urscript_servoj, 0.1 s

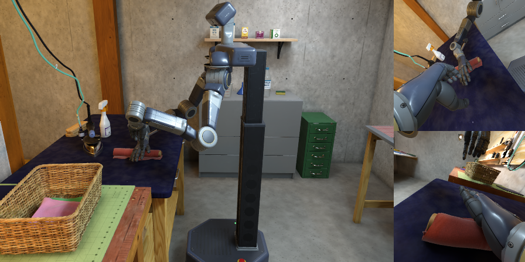R joints -7 37 -41 41 96 -60 -72, 431 162 849, -32 46 -83, 21 89 41, 29, tips 56 104 75, 27 142 99, 5 153 102, -18 145 97, -40 124 85. L joints 68 45 -46 83 85 -109 -76, 421 325 1023, 4 -17 -98, -20 96 -18, 60, tips 15 -9 124, 21 -84 125, 4 -84 125, -12 -84 122, -27 -87 109. Torso joints 673. Base. Camera 134 1609 1511, 3 -95 -32, -100 -3 0
servoj([-0.1145, 0.6390, -0.7195, 0.7226, 1.6703, -1.0403, -1.2619]) # right
rq_move(178) # right
set_thumb([0.056, 0.104, 0.075]) # right
set_index([0.027, 0.142, 0.099]) # right
set_middle([0.005, 0.153, 0.102]) # right
set_ring([-0.018, 0.145, 0.097]) # right
set_little([-0.040, 0.124, 0.085]) # right
servoj([1.1926, 0.7940, -0.8112, 1.4417, 1.4827, -1.9022, -1.3217]) # left
rq_move(97) # left
set_thumb([0.015, -0.009, 0.124]) # left
set_index([0.021, -0.084, 0.125]) # left
set_middle([0.004, -0.084, 0.125]) # left
set_ring([-0.012, -0.084, 0.122]) # left
set_little([-0.027, -0.087, 0.109]) # left
set_torso([0.673])
set_base([0.000, 0.000, 0.0000])

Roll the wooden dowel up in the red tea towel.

servoj([-0.1309, 0.6448, -0.7047, 0.6837, 1.6986, -1.0517, -1.2855]) # right
set_index([0.027, 0.143, 0.096]) # right
set_middle([0.004, 0.153, 0.102]) # right
set_ring([-0.018, 0.145, 0.098]) # right
set_little([-0.040, 0.125, 0.084]) # right
servoj([1.1910, 0.7953, -0.8110, 1.4396, 1.4831, -1.9017, -1.3216]) # left
rq_move(96) # left
set_ring([-0.012, -0.085, 0.122]) # left
set_base([0.000, 0.000, -0.0004])
